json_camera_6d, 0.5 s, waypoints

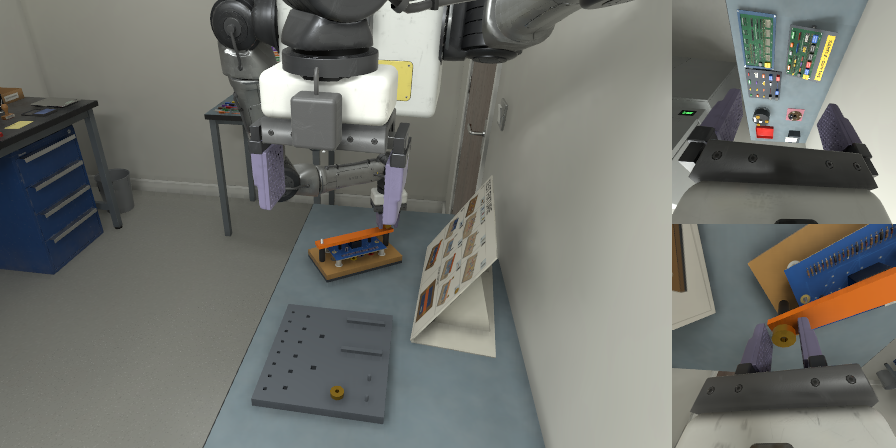R 150 -6 1361, 0 87 50, -99 7 -13, 34. L -4 -25 391, 0 87 50, 97 12 -21, 94. Base. Camera 779, 0 -87 -50
{"right": {"position": [0.150, -0.006, 1.361], "rotation": [0.152, 0.493, -0.856, -0.988, 0.072, -0.134], "gripper": 0.034}, "left": {"position": [-0.004, -0.025, 0.391], "rotation": [0.243, -0.481, 0.842, 0.970, 0.122, -0.210], "gripper": 0.094}, "base": [0.000, 0.000, 0.000]}

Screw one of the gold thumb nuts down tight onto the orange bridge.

{"right": {"position": [0.151, -0.006, 1.361], "rotation": [0.725, 0.350, -0.593, -0.689, 0.359, -0.630], "gripper": 0.034}, "left": {"position": [-0.004, -0.025, 0.391], "rotation": [0.243, -0.482, 0.842, 0.970, 0.122, -0.210], "gripper": 0.094}, "base": [0.000, 0.000, 0.000]}
